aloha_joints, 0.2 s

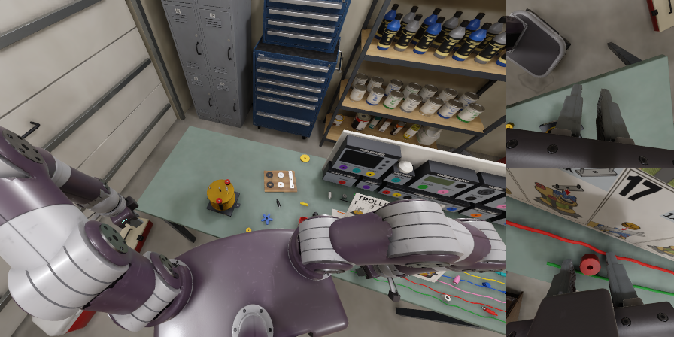R joints 105 44 57 77 -17 1 -90, -20 -481 18, -1 -1 -100, 4 -100 1, 41. L joints 32 12 31 118 0 18 -91, 304 339 241, 0 1 -100, 87 50 1, 22. Torso joints 900. Base. Camera 8 -17 902, 53 -12 -84, -22 -98 0
[0.554, 0.211, 0.542, 2.067, -0.008, 0.315, -1.597, 0.23, 1.837, 0.766, 1.003, 1.350, -0.299, 0.013, -1.574, 0.44, 0.900, 0.000, 0.000, 0.000]

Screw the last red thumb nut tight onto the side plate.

[0.554, 0.212, 0.542, 2.067, -0.008, 0.314, -1.596, 0.23, 1.837, 0.767, 1.023, 1.328, -0.302, 0.012, -1.570, 0.44, 0.900, 0.000, 0.000, 0.000]
